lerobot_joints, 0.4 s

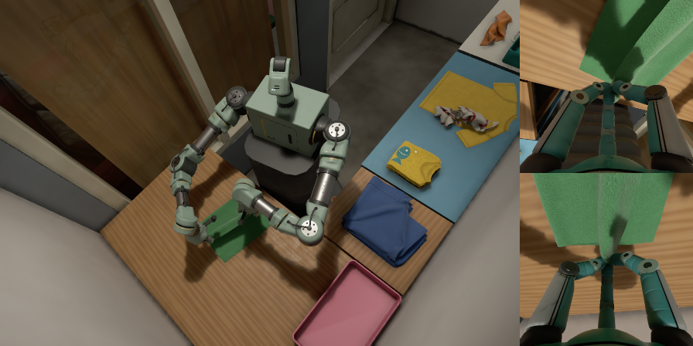R joints 70 22 -65 76 113 -129 57, 581 -149 884, -1 -2 -100, 80 60 -2, 1, tips 0 -8 145, 15 7 145, 0 1 145. L joints 84 15 -88 116 -130 110 14, 377 -7 919, -2 -4 -100, 62 -78 2, 4, tips 0 19 144, 5 3 146, -5 2 146. Torso joints 360. Base. Camera 674 439 2204, -32 -35 -88, -50 85 -16
{"right_j1.pos": 70.1, "right_j2.pos": 21.8, "right_j3.pos": -64.5, "right_j4.pos": 76.0, "right_j5.pos": 113.4, "right_j6.pos": -129.3, "right_j7.pos": 56.8, "right_grip.pos": 1, "right_thumb_x.pos": 0.0, "right_thumb_y.pos": -7.9, "right_thumb_z.pos": 145.0, "right_index_x.pos": 14.7, "right_index_y.pos": 6.6, "right_index_z.pos": 144.9, "right_middle_x.pos": -0.1, "right_middle_y.pos": 1.4, "right_middle_z.pos": 144.5, "left_j1.pos": 83.9, "left_j2.pos": 14.9, "left_j3.pos": -88.3, "left_j4.pos": 115.8, "left_j5.pos": -130.1, "left_j6.pos": 109.7, "left_j7.pos": 13.5, "left_grip.pos": 3, "left_thumb_x.pos": 0.0, "left_thumb_y.pos": 19.1, "left_thumb_z.pos": 143.9, "left_index_x.pos": 4.6, "left_index_y.pos": 3.3, "left_index_z.pos": 146.4, "left_middle_x.pos": -4.6, "left_middle_y.pos": 2.0, "left_middle_z.pos": 146.0, "t1.pos": 360.0, "forward.pos": 0.0, "left.pos": 0.0, "turn_left.pos": 0.0}

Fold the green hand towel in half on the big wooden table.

{"right_j1.pos": 66.5, "right_j2.pos": 18.1, "right_j3.pos": -63.0, "right_j4.pos": 71.9, "right_j5.pos": 105.6, "right_j6.pos": -124.5, "right_j7.pos": 52.3, "right_grip.pos": 19, "right_thumb_x.pos": 0.0, "right_thumb_y.pos": 16.0, "right_thumb_z.pos": 128.8, "right_index_x.pos": -16.0, "right_index_y.pos": -9.5, "right_index_z.pos": 121.6, "right_middle_x.pos": 27.0, "right_middle_y.pos": -15.6, "right_middle_z.pos": 117.5, "left_j1.pos": 80.4, "left_j2.pos": 18.0, "left_j3.pos": -93.1, "left_j4.pos": 115.0, "left_j5.pos": -134.2, "left_j6.pos": 106.3, "left_j7.pos": 12.0, "left_grip.pos": 21, "left_thumb_x.pos": 0.0, "left_thumb_y.pos": -1.1, "left_thumb_z.pos": 133.2, "left_index_x.pos": -30.4, "left_index_y.pos": 17.4, "left_index_z.pos": 114.4, "left_middle_x.pos": 28.5, "left_middle_y.pos": 16.3, "left_middle_z.pos": 115.1, "t1.pos": 360.0, "forward.pos": 0.1, "left.pos": 0.0, "turn_left.pos": 0.0}
